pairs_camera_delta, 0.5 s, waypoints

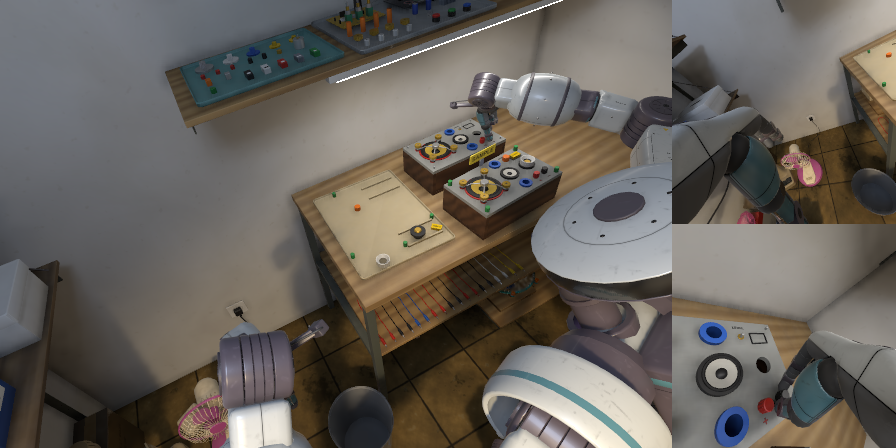R 558 -329 1384, 34 73 60, 40 -68 61, 3, tips 19 40 153, 25 72 155, 9 56 79. L -128 271 696, 16 71 69, 69 42 -59, 119, tips 21 14 152, 30 -130 154, 6 -130 154. Base. Camera 944, -16 -71 -69

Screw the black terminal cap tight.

R: position x=+1 y=+0 z=-1 rotation rx=-0.2 ry=+0.1 rz=-0.1 grip=+7 thumb thumb_x=+1 thumb_y=-6 thumb_z=-1 index index_x=+0 index_y=+5 index_z=-1 middle middle_x=+0 middle_y=+0 middle_z=+0 | L: position x=+0 y=+0 z=+0 | base forward=+0 left=+0 turn_left=+0.0
